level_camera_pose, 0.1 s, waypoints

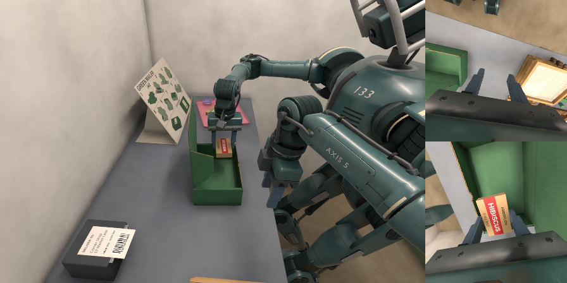R 46 486 662, 0 100 1, -100 1 -4, 55. L 138 403 365, -9 100 0, 0 0 -100, 50. Base. Camera 615, 1 58 81, 100 -2 0
R512621415500600501400501496055 L534601341491600500500500400050 B500500500

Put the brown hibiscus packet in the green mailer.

R511622396500600501400500494053
